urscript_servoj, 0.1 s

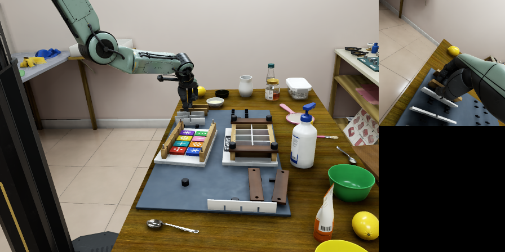R joints -28 14 62 32 -51 -58, 507 333 51, 0 0 -100, 33 94 0, 13, tips 19 40 149, 31 72 150, 8 72 150, -14 49 80. Torso joints 822. Base. Camera 306 -961 577, 14 89 -43, 98 -19 -7
servoj([-0.4806, 0.2442, 1.0739, 0.5527, -0.8908, -1.0096])
rq_move(226)
set_thumb([0.019, 0.040, 0.149])
set_index([0.031, 0.072, 0.150])
set_middle([0.008, 0.072, 0.150])
set_ring([-0.014, 0.049, 0.080])
set_torso([0.822])
set_base([0.000, 0.000, 0.0000])

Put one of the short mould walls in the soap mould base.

servoj([-0.4802, 0.2465, 1.0685, 0.5541, -0.8882, -1.0121])
rq_move(248)
set_thumb([0.019, 0.045, 0.149])
set_index([0.031, 0.066, 0.150])
set_middle([0.008, 0.067, 0.150])
set_ring([-0.014, 0.048, 0.079])
